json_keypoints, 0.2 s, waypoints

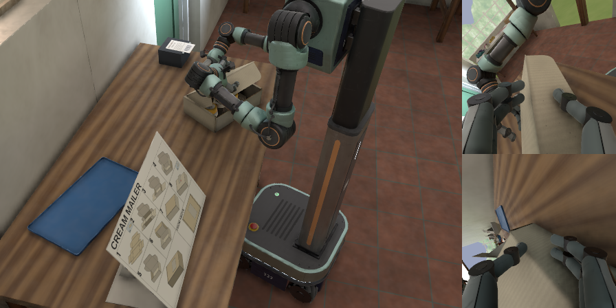R 499 12 853, -3 82 -57, -12 -57 -81, 35, tips 0 -27 145, 12 25 146, -12 26 147. L 338 58 974, -7 -88 -48, -71 38 -59, 43, tips 0 30 145, 12 -30 146, -12 -30 147. Base. Camera -346 1292 1944, 34 -63 -70, -85 -52 5
{"right": {"points": [502.5, -87.1, 921.0, 502.5, 27.2, 875.2, 495.7, -4.1, 830.3], "thumb": [0.0, -26.7, 145.1], "index": [11.5, 25.5, 146.2], "middle": [-11.5, 25.5, 146.6]}, "left": {"points": [346.5, 163.3, 1030.6, 315.9, 70.0, 954.8, 360.6, 46.1, 992.3], "thumb": [0.0, 30.3, 145.3], "index": [11.5, -29.6, 146.3], "middle": [-11.5, -30.1, 147.0]}, "base": [0.0, 0.0, 0.000]}

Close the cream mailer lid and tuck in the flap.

{"right": {"points": [502.9, -87.1, 920.7, 502.9, 27.2, 874.9, 496.1, -4.1, 830.0], "thumb": [0.0, -26.2, 145.4], "index": [11.5, 25.2, 146.3], "middle": [-11.5, 25.2, 146.5]}, "left": {"points": [348.8, 162.5, 1008.1, 318.0, 69.5, 931.6, 363.5, 45.2, 970.0], "thumb": [0.0, 32.0, 145.3], "index": [11.5, -29.7, 146.2], "middle": [-11.5, -30.3, 147.0]}, "base": [0.0, 0.1, 0.000]}
